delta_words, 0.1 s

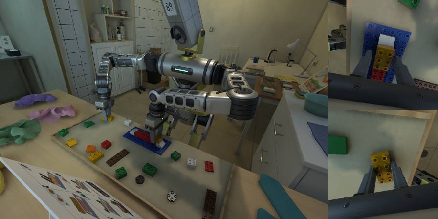R -301 467 722, 0 100 0, 21 0 98, 30. L -13 441 530, 0 100 0, -52 0 -86, 45. Base. Camera 493, 2 49 87, 100 -5 0

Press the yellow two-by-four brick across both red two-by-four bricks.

R right 2 up 17 near 1 close 30 L right 1 up 18 near 2 open 40 B500500500
